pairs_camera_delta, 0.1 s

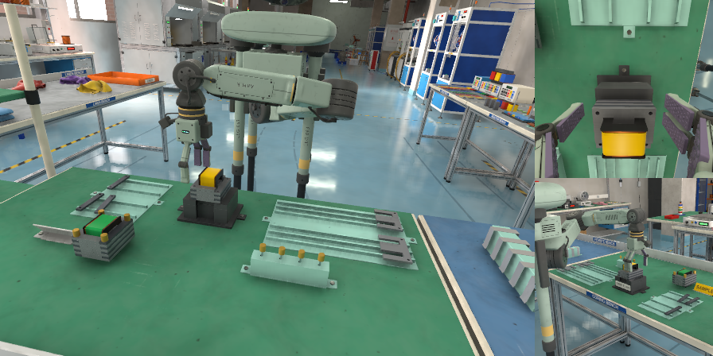R -194 -18 840, -6 91 42, 18 -40 90, 104. Base. Camera 466, 6 -91 -42

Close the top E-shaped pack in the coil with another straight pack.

position x=-52 y=-1 z=+4 rotation rx=+0.1 ry=-1.4 rz=-0.6 | base forward=+0 left=+0 turn_left=+0.0
